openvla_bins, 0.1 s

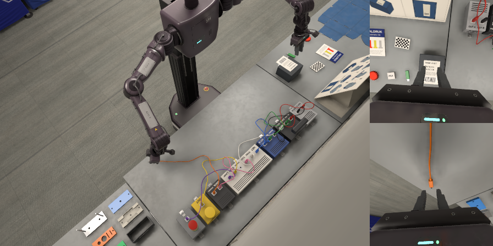R -194 207 1477, -31 45 84, 5 89 -46, 26. L 680 -428 1527, 27 59 76, -74 63 -23, 29. Base. Camera 1438, -10 -46 -88

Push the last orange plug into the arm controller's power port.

128 128 128 128 128 128 60 128 128 128 128 128 128 67 128 128 128
